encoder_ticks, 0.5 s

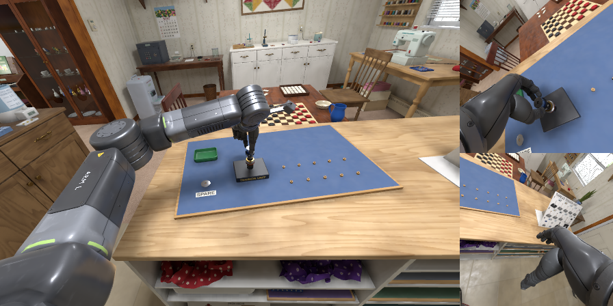R joints 9 130 28 120 111 -62 47, 428 -264 301, 0 0 -100, 100 0 0, 96, tips 15 -12 123, 21 106 124, 4 106 125, -13 107 122, -28 104 102. L joints 103 44 -86 91 56 -93 83, 623 286 129, 0 0 -100, -78 -63 0, 22, tips 15 -28 124, 24 -66 125, 6 -65 125, -10 -41 56, -22 -42 52. Torso joints 192. Base. Head 31 29. Camera 160 53 493, 66 46 -59, 52 -85 -8
2147,3523,2368,3412,3313,1343,2581,96,15,-12,123,21,106,124,4,106,125,-13,107,122,-28,104,102,3224,2545,1071,3082,2684,984,2987,22,15,-28,124,24,-66,125,6,-65,125,-10,-41,56,-22,-42,52,192,0,0,2048,2406,2374

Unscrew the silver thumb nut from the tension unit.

2149,3522,2369,3410,3315,1341,2578,96,15,-12,123,21,106,124,4,106,125,-13,107,122,-28,104,102,3179,2668,1145,3035,2998,1313,2157,30,15,-24,124,24,-69,125,6,-69,125,-10,-40,60,-22,-41,54,190,0,0,2048,2406,2374
